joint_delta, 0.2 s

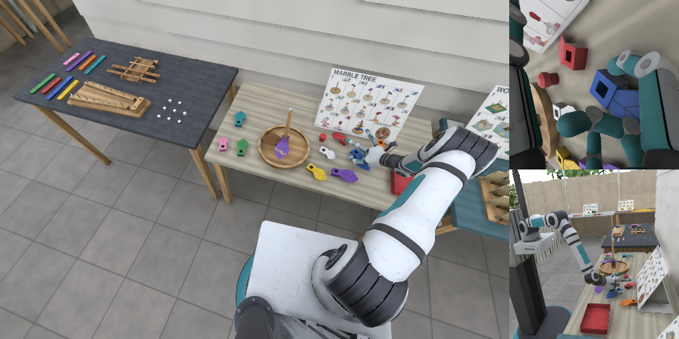R joints 31 73 79 -95 -49 -108, 705 -171 758, 61 51 -61, -76 13 -64, 93, tips 0 -107 139, 35 -12 147, -12 -17 93, -22 30 146, -97 -32 140. Torso joints 721. Camera 7 199 1649, 47 11 -88, 23 -97 0

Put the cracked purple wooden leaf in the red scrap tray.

R497441552492506515499t500500500i500500500m500500500r499500500l500500500
